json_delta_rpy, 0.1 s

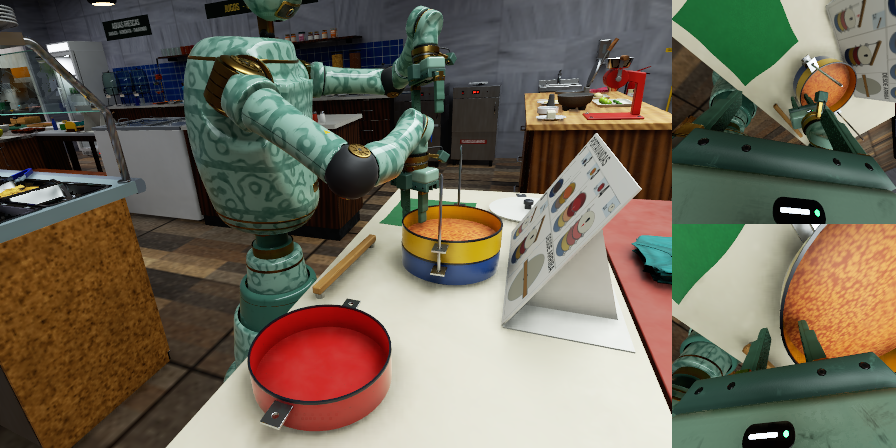R 419 -117 93, 1 -1 -100, 74 -68 1, 40. L 457 43 320, 4 -21 -98, 41 -89 21, 110. Base. Camera 389 -1020 446, -17 91 -38, 99 15 -7

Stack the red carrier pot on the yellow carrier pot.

{"right": {"position": {"x": -3.3, "y": -6.2, "z": 11.8}, "rotation": {"roll": 0.0, "pitch": 0.0, "yaw": -2.0}}}
